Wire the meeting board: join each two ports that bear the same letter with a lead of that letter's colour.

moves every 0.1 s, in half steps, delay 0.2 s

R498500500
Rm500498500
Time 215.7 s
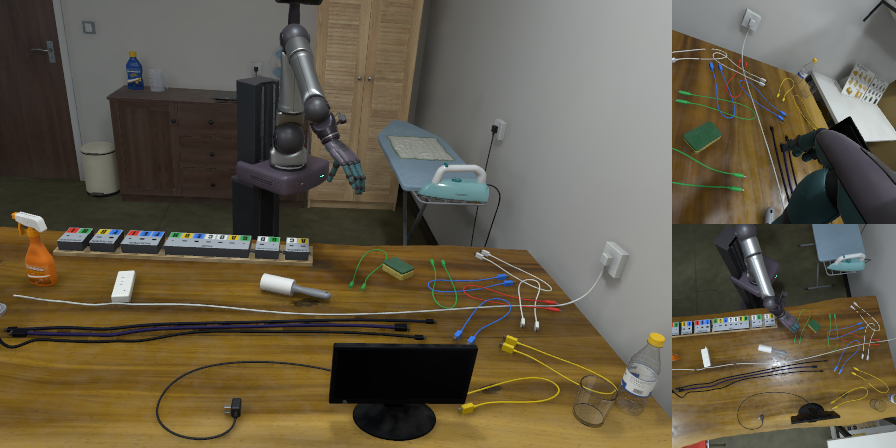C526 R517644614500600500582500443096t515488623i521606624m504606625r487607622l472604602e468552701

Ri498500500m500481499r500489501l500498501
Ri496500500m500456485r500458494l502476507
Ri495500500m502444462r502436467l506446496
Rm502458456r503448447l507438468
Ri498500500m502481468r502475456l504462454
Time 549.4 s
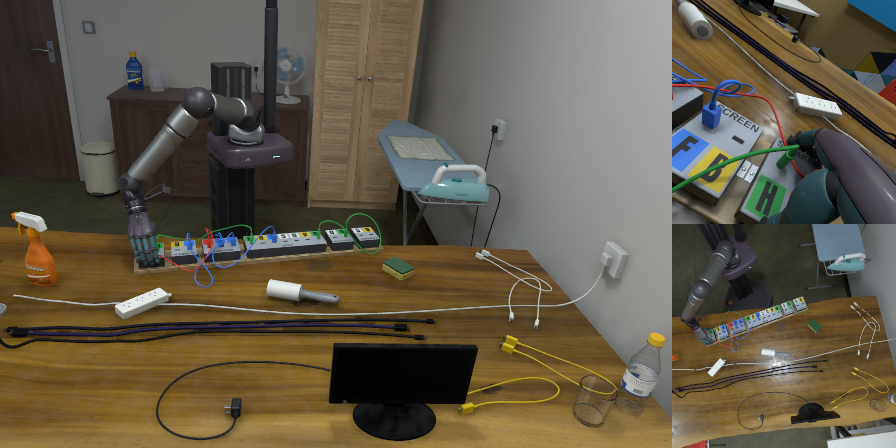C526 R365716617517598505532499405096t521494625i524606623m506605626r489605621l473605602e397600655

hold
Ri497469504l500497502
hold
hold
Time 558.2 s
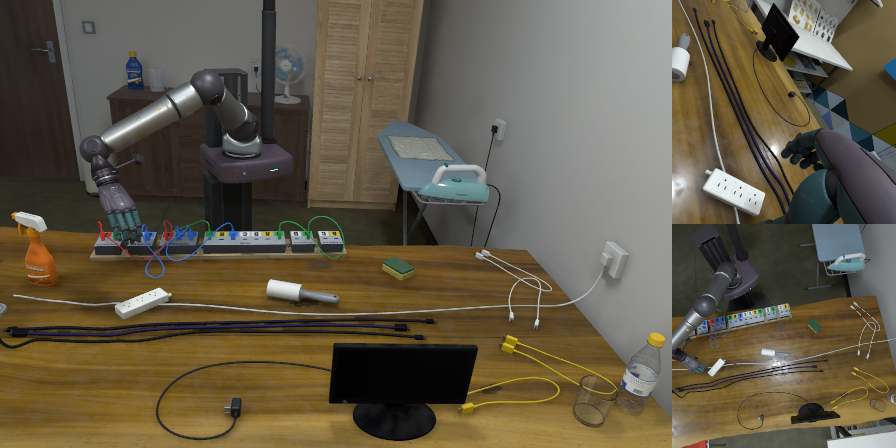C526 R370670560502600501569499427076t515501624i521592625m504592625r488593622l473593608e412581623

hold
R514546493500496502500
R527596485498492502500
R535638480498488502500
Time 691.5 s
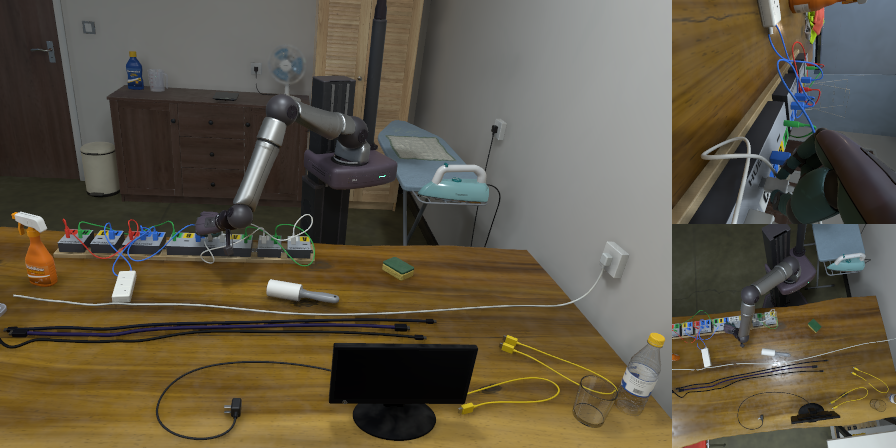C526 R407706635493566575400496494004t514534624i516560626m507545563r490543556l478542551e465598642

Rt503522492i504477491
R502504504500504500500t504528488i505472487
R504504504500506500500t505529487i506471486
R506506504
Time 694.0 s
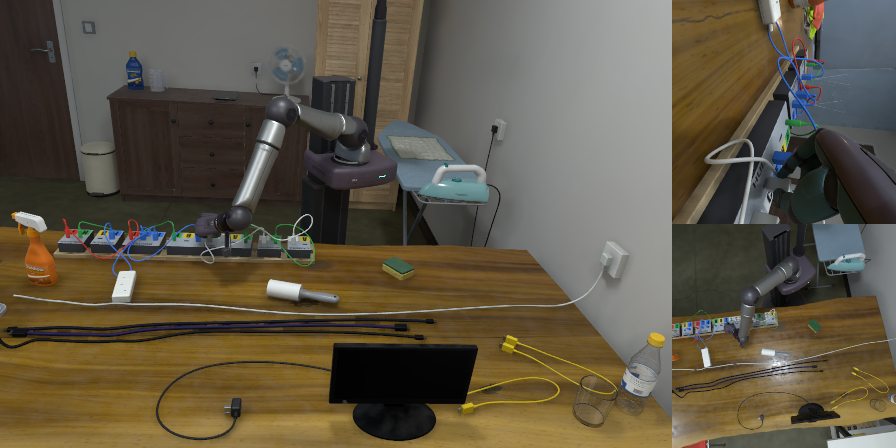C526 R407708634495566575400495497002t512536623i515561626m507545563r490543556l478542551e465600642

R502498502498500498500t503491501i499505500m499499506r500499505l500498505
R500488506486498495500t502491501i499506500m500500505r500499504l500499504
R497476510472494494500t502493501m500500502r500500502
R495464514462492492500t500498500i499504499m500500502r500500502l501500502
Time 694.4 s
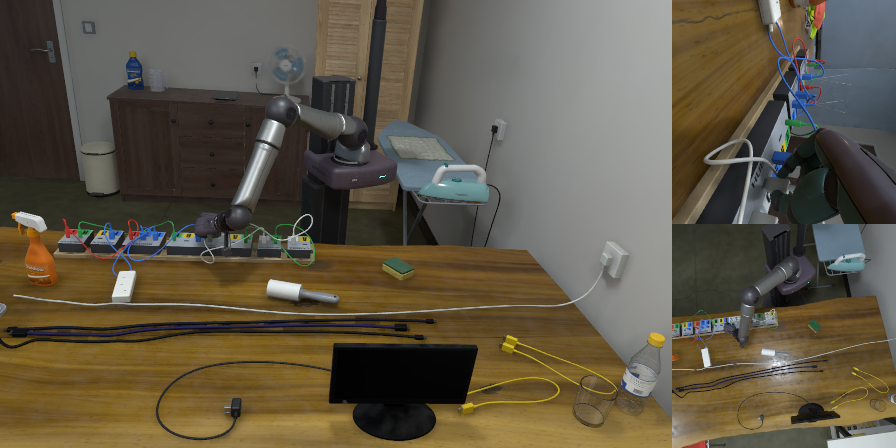C526 R407707634496567574400497497008t515531624i515564625m506544569r490541561l478540556e464598643

R497464514459492490500i500502500m500500502r500500502
R499474510472496494500i500501500m500500502r500500502l501500502
R498488506484498497500i500499500m500500502r500500502
Ri500498500m500500502
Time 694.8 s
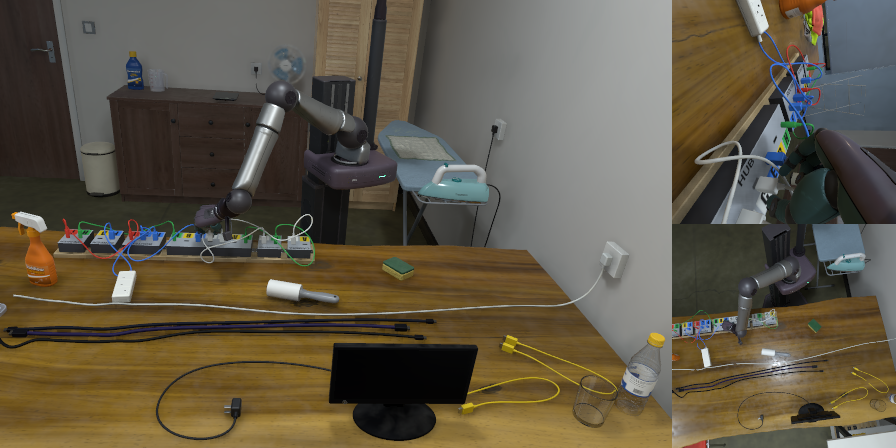C526 R407703636497582558400501493014t515527624i515568625m506543572r490541564l478539558e463585653

Rr500499501l500500501
R502498502
Rt500504500i500496500
R504498500i500495500
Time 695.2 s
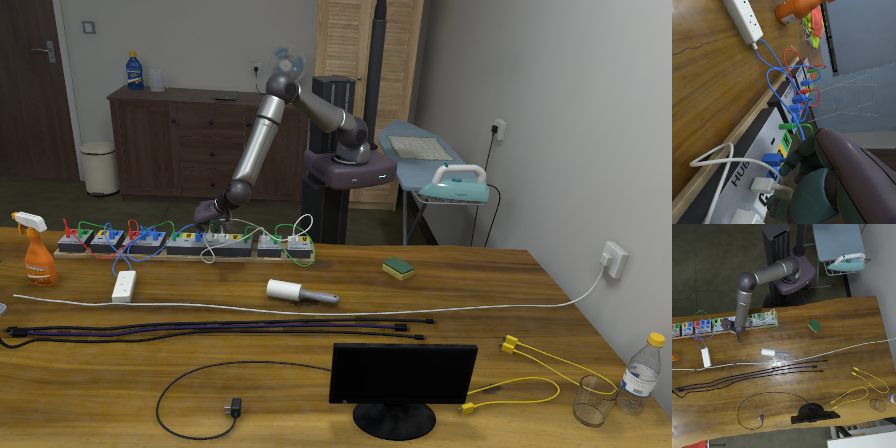C526 R406702636497584554400501493013t515527624i515567625m506543574r490540566l478539560e463584654

R506500498t500504500
R506500498t500504500i501495500
Rt500504500i501495500
Rt500504500i501495500
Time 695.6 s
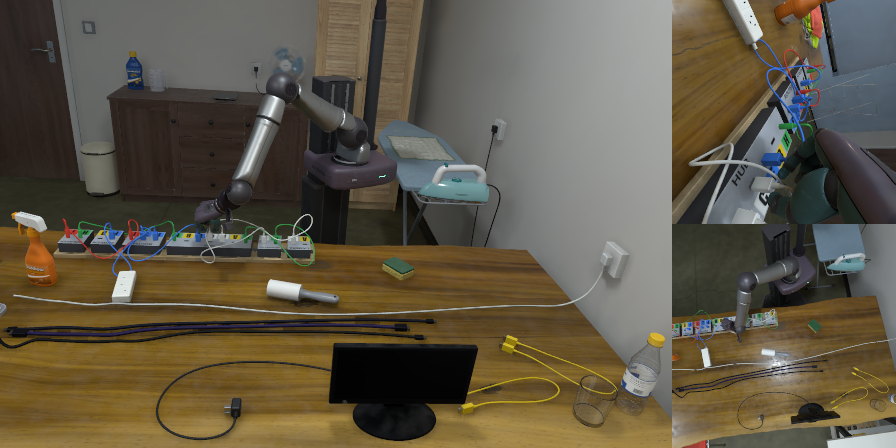C526 R407702635497584554400501493006t515531624i515562625m506543574r490540566l478539560e464584654

Rt500504500i501494500
Rt499500500i500494500
Rt500499500i501493500
Ri501491499
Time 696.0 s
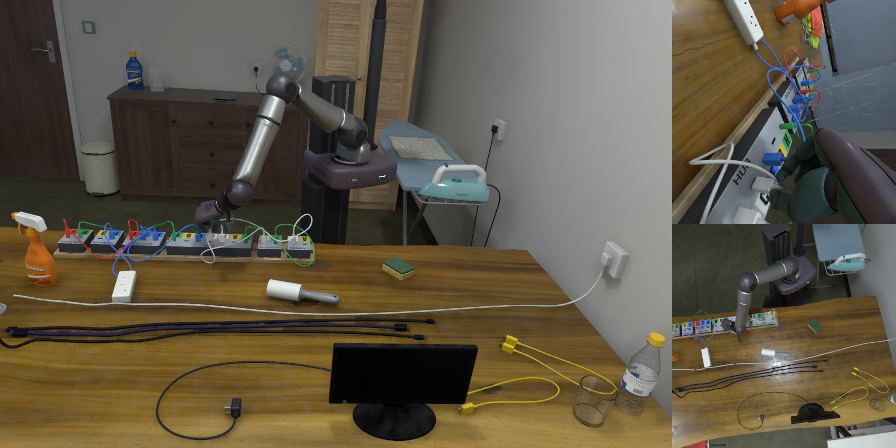C526 R407702635497584554400501493002t515534625i516558627m506543574r490540566l478539560e464584654

Ri501491498
R502502504t500503499i501494498
R502506506t501511497i502489496m500500499r500500499l501500499
R502508506t501519494i503484493m500500497r500500497l501500497
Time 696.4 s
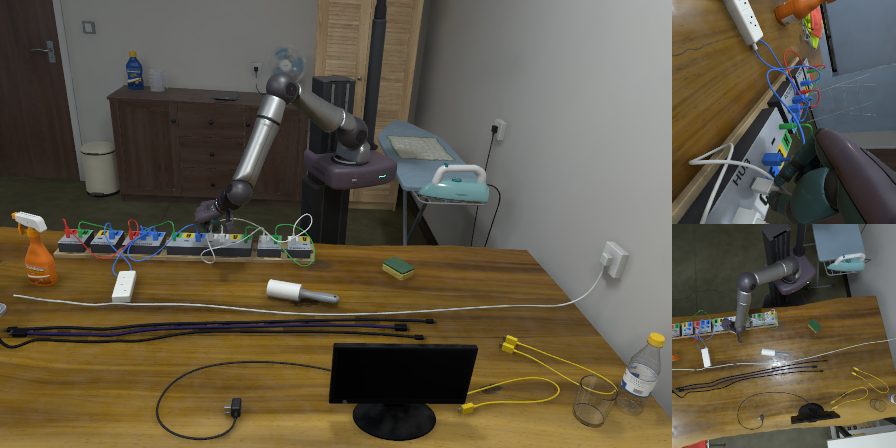C526 R407702635497584554400501493000t515532625i517550625m506543574r490540566l478539560e464584654

R502510506t502524492i504480491
R504514504t503525492m500500497r500500497l501500497
R504516504m500500497r500500497l501500497
R506520504t504525492i504481491m500500497
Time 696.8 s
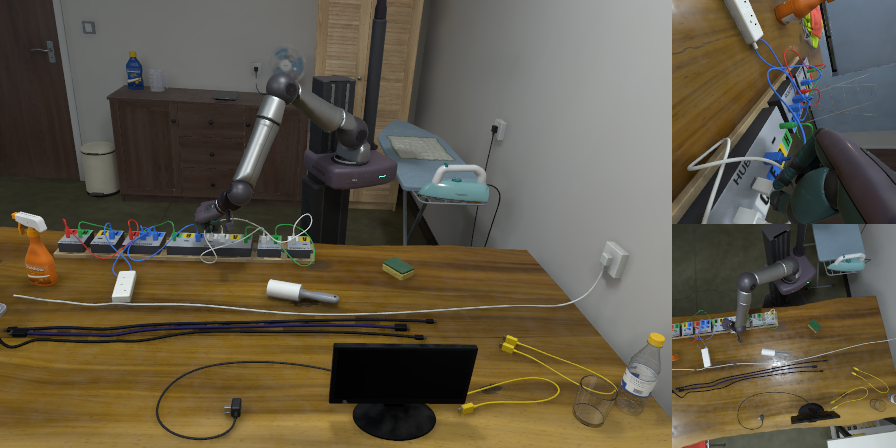C526 R407703636496584554400500493000t513534625i517548624m506543570r490540562l479539556e463584654

R506522504m500500497r500500497l500500498
Ri504480490m500500497r500501497l500500498
hold
Rt505524492m500500497r500501498l500501498
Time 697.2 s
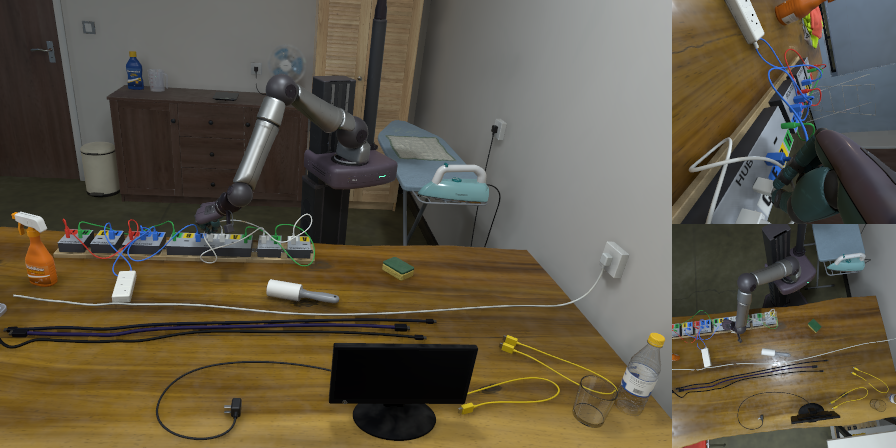C526 R407704636496584554400500493000t512535625i517549625m506544567r490540559l479539554e463585653

hold
hold
Rm500501498r500501499l500501499
R506510506t506519493i504480491m500501500l500501500
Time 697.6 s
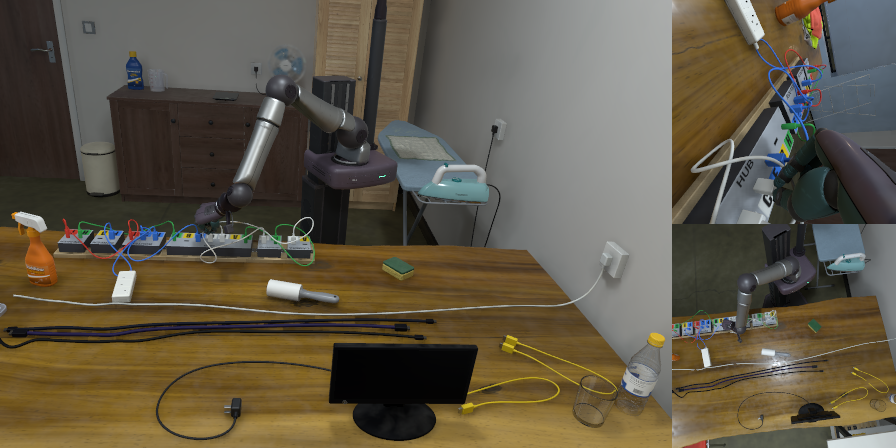C526 R407704635496584554400500493000t511537625i517551625m507544563r490541557l478541552e463585653

R502502504t504509496i501493496m500500504r500500503l500500502
R500496500t504496499i499508499m500499509r500499504l500499504
R502490498t503492500i498513500m500499509r500499508l501498506
R501478490t503492500i499514500m500499504
R501462482i499512501m500500502l501499504
R503452476t500498500i499508500m500500502r500500502l500500502
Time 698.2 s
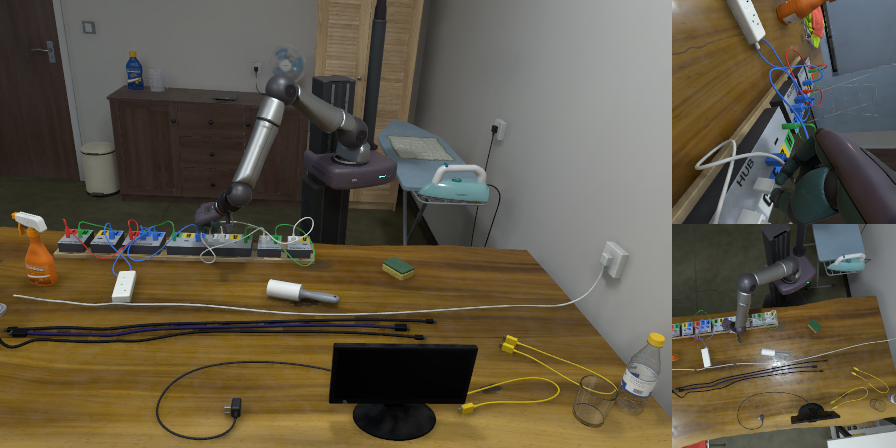C526 R407703635497584554400501493004t515532624i516559625m507543572r490540563l479539557e463584654

R504444472i499505500
R504444470i499503500
R502448472
R501460480i499501500
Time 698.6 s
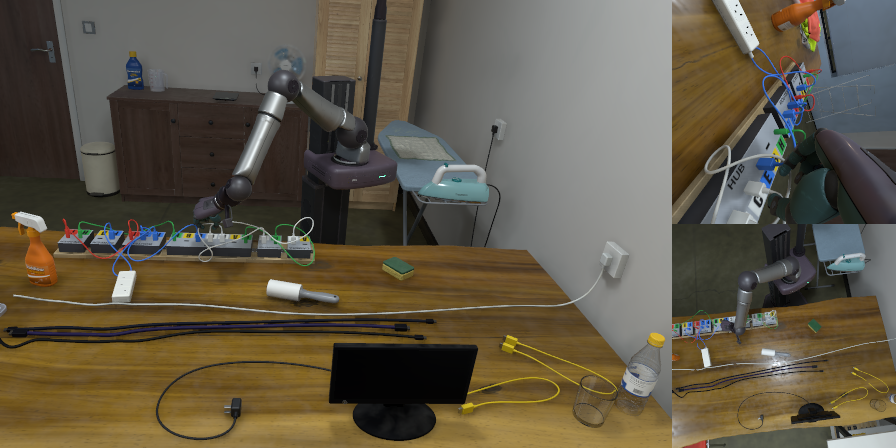C526 R407695631497584554400501493011t515529624i515567625m507543574r490540566l479539559e466580655

Ri500499500
Ri500496500
hold
hold
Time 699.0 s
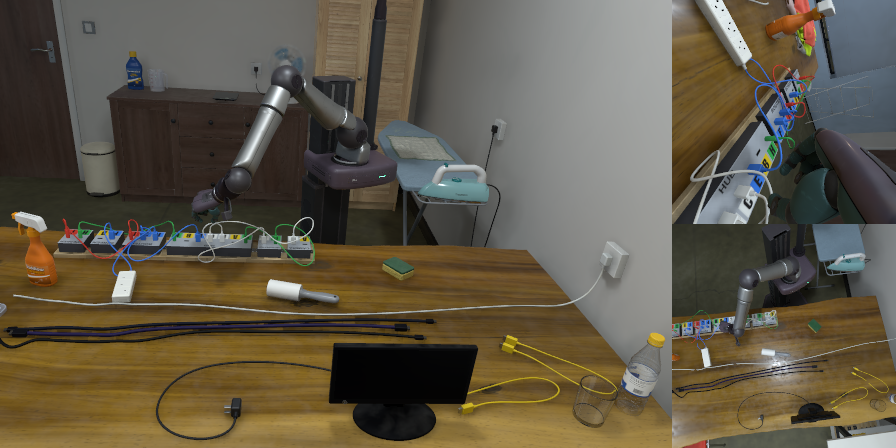C526 R407689627497584554400501493012t515529624i515568625m507543575r490540566l479539559e467578655

hold
R502484502t500498500i500501500
R510466499500498498500
R540446492498492498500t500499500
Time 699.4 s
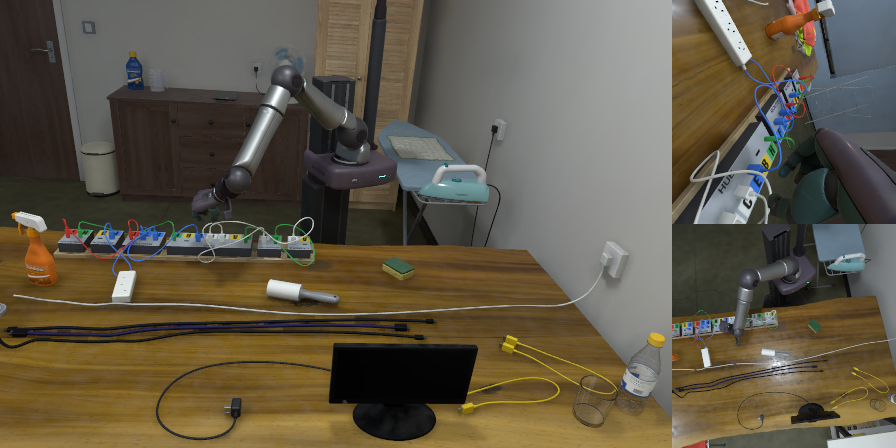C526 R407688627497584554400501493011t515529624i515565625m507543575r490540566l479539559e467578655

R575442482494484496500
R613460470492478494500e549440521
R636486465490476495500e549452511
R648506462492476494500
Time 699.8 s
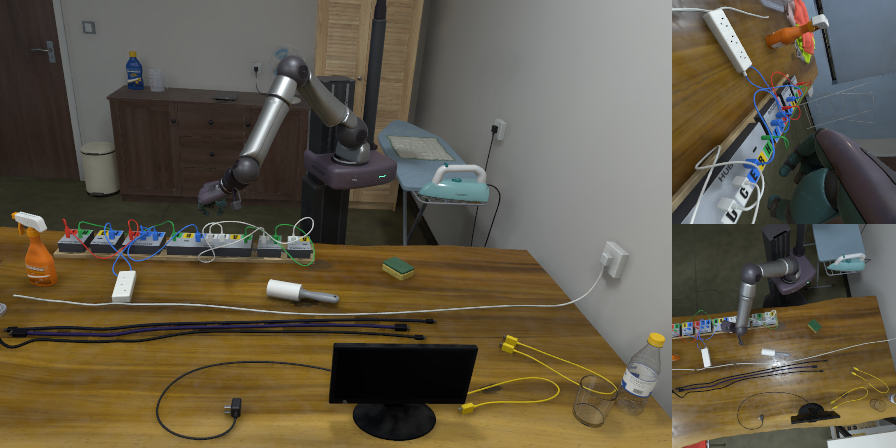C526 R421679623494586551402503483012t515527624i515566625m507543575r490540566l479539559e474568659

R650512462492478494500
R650514462494480494500
R650514462494482494500
R650514460494482496500
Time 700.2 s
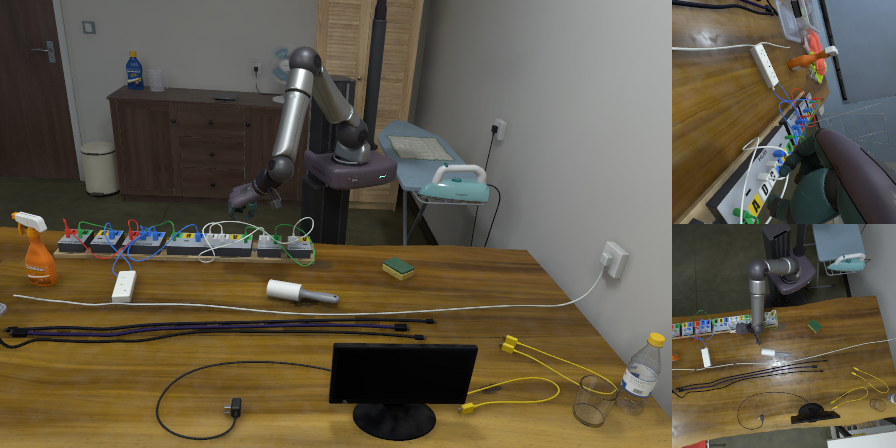C526 R444681617490588546404504471012t515527624i515566625m507543575r490540566l479539559e482563658

R650514460492482494500
R650514460492482494500
R648514462494484494500
R648514462494484496500
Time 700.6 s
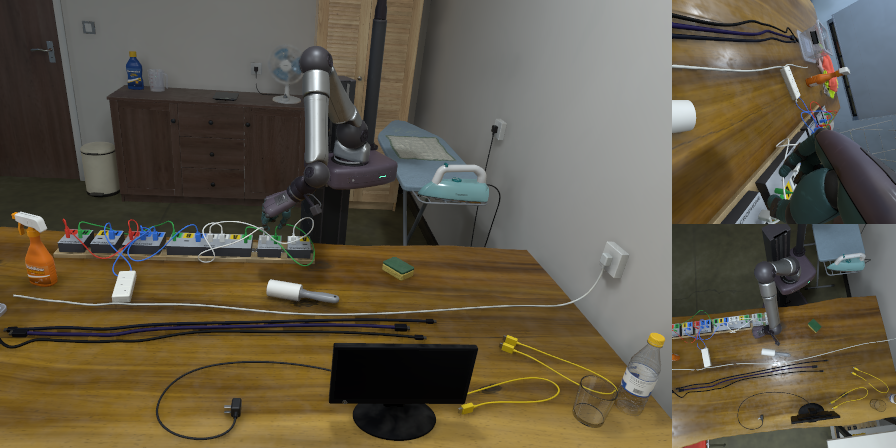C526 R474684608487591540409505459012t515527624i515566625m507543575r490540566l479539559e491562652

R648516462494484496500
R650514462494482496500e545522451
R650514462494482494500
R648514462494484494500
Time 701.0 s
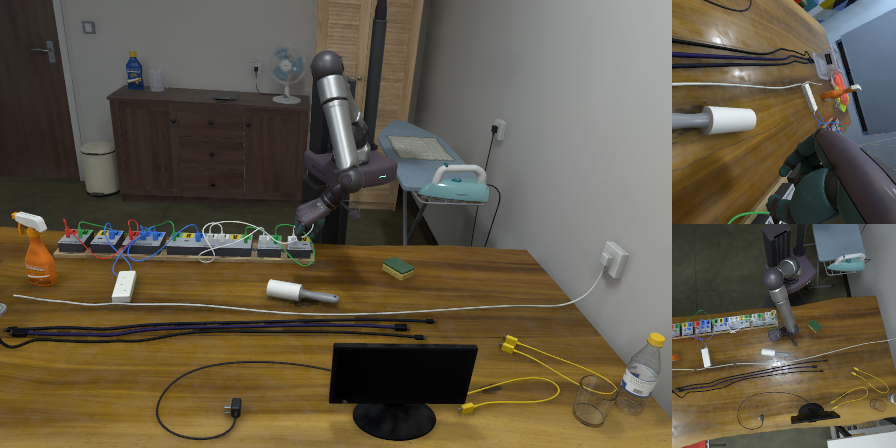C526 R497687602485592536413505451012t515527624i515566625m507543575r490540566l479539559e500565644

R648514460494484494500
R648514460494484496500
R648514462494484496500
R648514462492484496500
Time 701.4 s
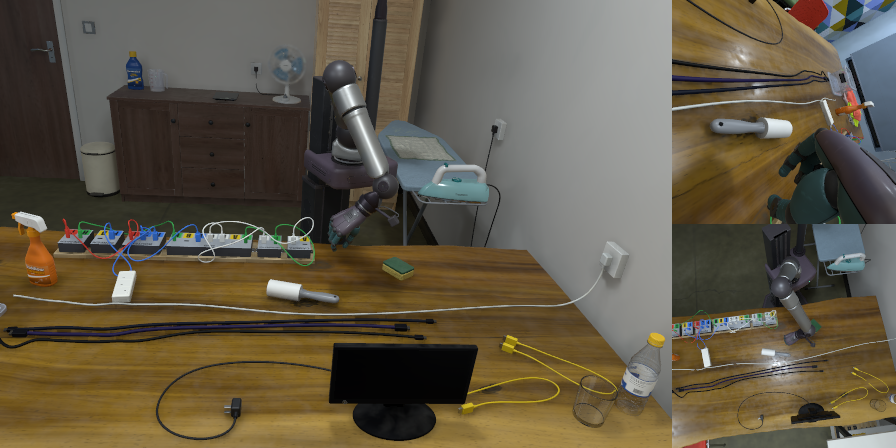C526 R523689594484594531419506442012t515527624i515566625m507543575r490540566l479539559e510571635

R648514462492484494500
R648514462492482494500
R648514462494482494500
R646516462494482496500
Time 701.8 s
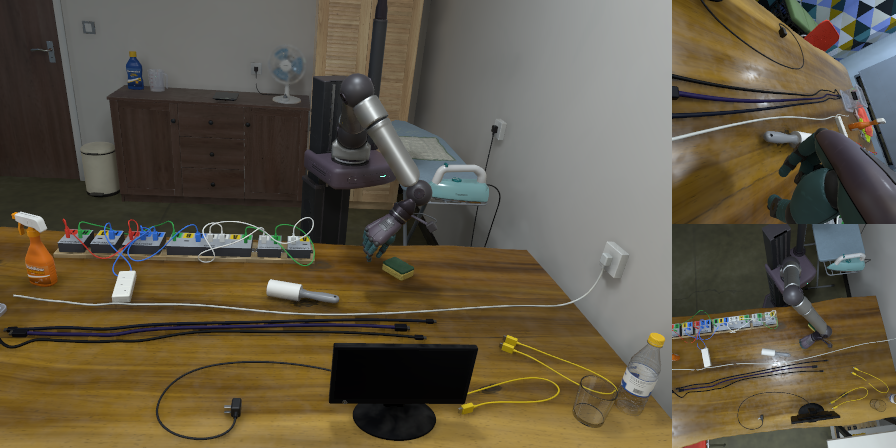C526 R549692587484595525425505434012t515527624i515566625m507543575r490540566l479539559e524578628

R646516460494484496500
R646516460492484496500
R642514462492484494500
R625512469492484494500
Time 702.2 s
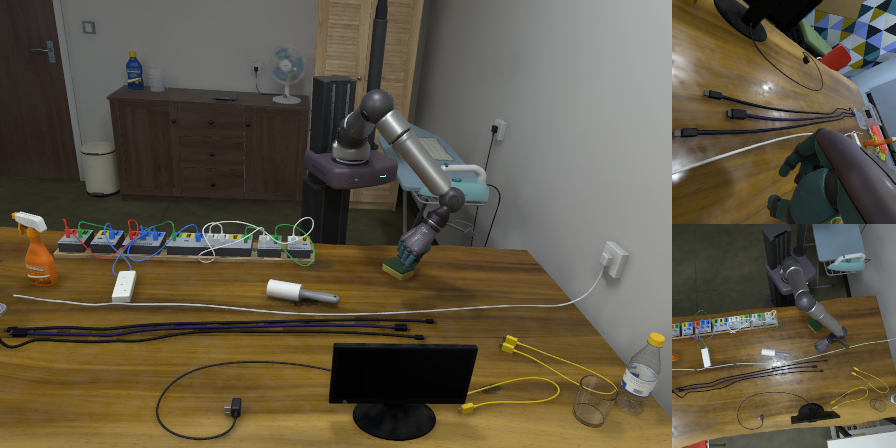C526 R576695579483596520432504426012t515527624i515566625m507543575r490540566l479539559e540588624

R597510477494486496500
R557504485
R524502493498496498500
hold
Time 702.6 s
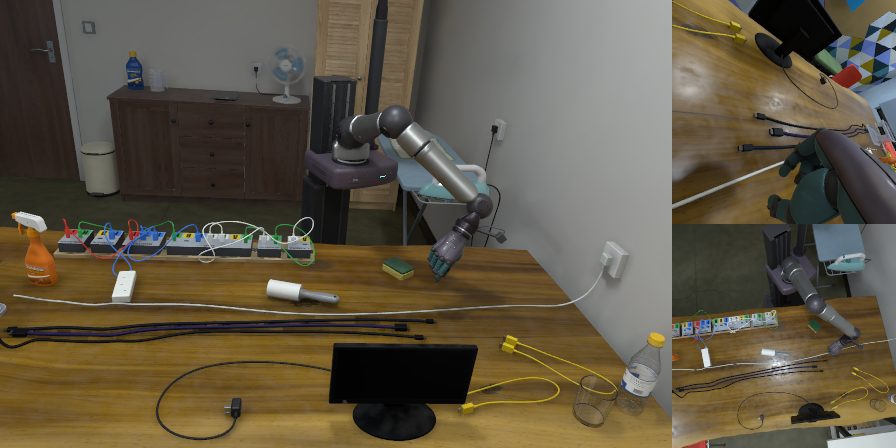C526 R595697574483597516439502421012t515527624i515566625m507543575r490540566l479539559e552597624

hold
hold
hold
R498498502
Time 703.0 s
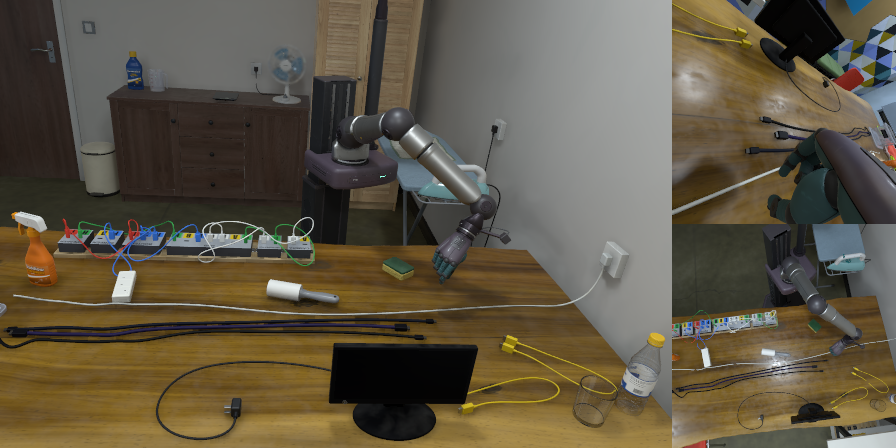C526 R595697574484598515439502420012t515527624i515566625m507543575r490540566l479539559e552597624

R496498502
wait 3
B502500500
B509502500
R498498500 B521505500
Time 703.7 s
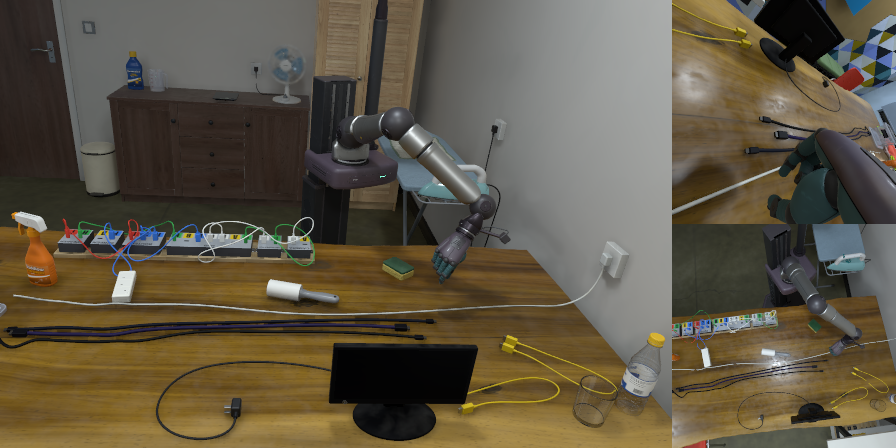C526 R595697574484598515439502420012t515527624i515566625m507543575r490540566l479539559e552597624

B535508500
B546510500
B553511501
B555511501
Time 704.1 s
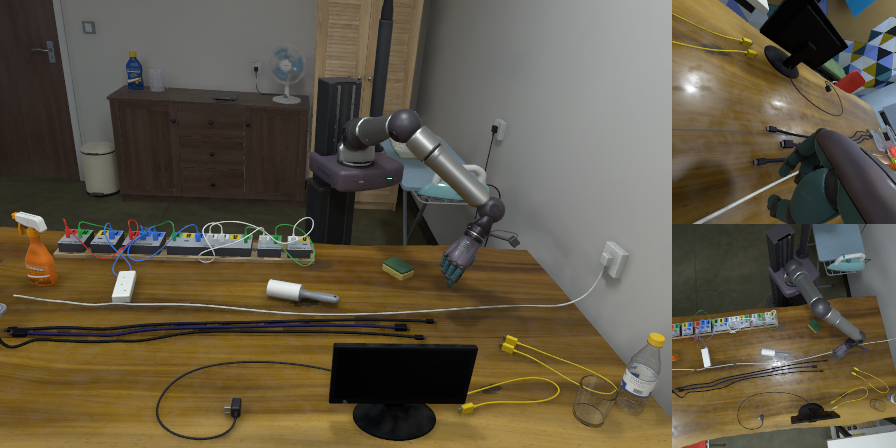C526 R604697564484598515439502420012t515527624i515566625m507543575r490540566l479539559e561597614

B552511501
B543509500
B531507500
B517503500
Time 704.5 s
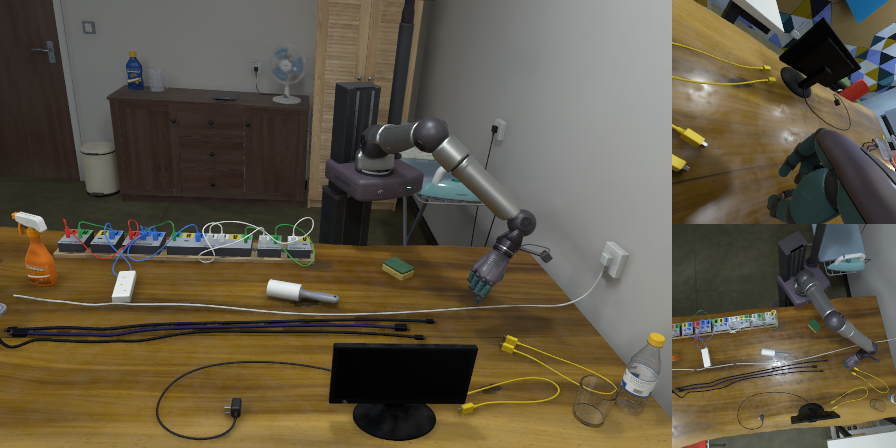C526 R619698547484597515440502420012t515527624i515566625m507543575r490540566l479539559e576597597

hold
hold
hold
hold
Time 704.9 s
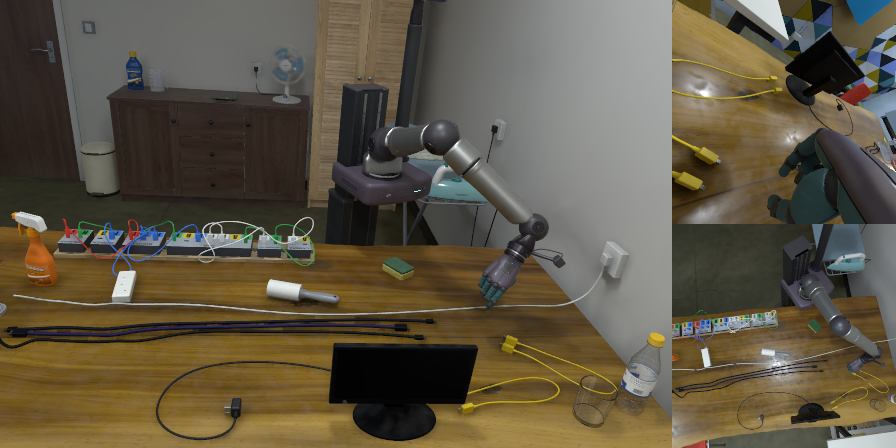C526 R622697544484598515440502420012t515527624i515566625m507543575r490540566l479539559e578596594

hold
hold
hold
hold
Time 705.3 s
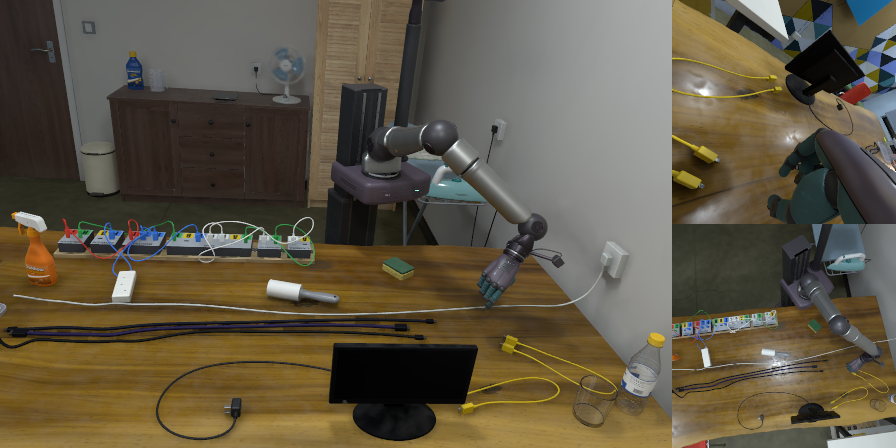C526 R622697544484598515440502420012t515527624i515566625m507543575r490540566l479539559e578597594

R551508485496492498500
R601520471494484496500
R618542468494482496500
R593554473494486496500
R549544485
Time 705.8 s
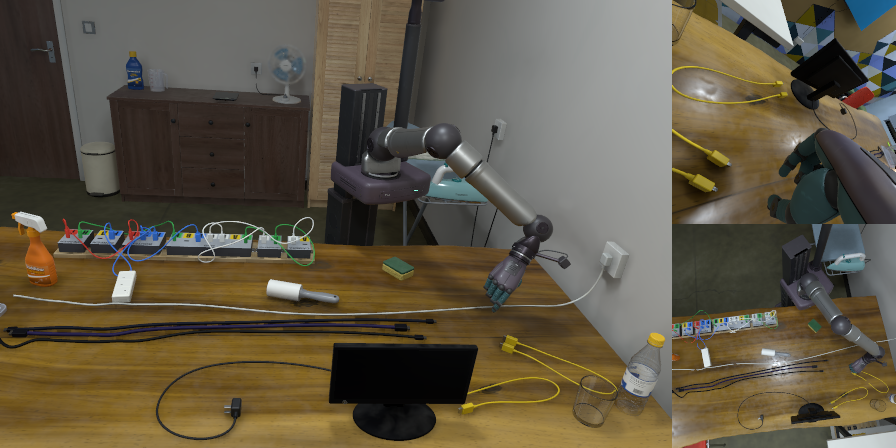C526 R632699541484598512444501417012t515527624i515566625m507543575r490540566l479539559e588605595

R520522493496496498500
hold
hold
hold
